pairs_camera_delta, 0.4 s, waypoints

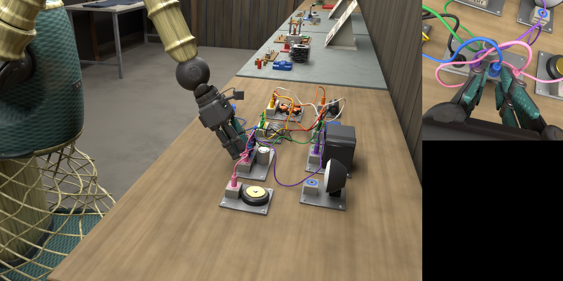R 77 20 985, 53 82 21, -32 42 -85, 22. Base. Camera 501, 0 -90 -44

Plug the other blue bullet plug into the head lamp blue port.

position x=-13 y=-20 z=-5 rotation rx=+0.2 ry=+0.1 rz=+0.3 | base forward=+0 left=+0 turn_left=+0.0
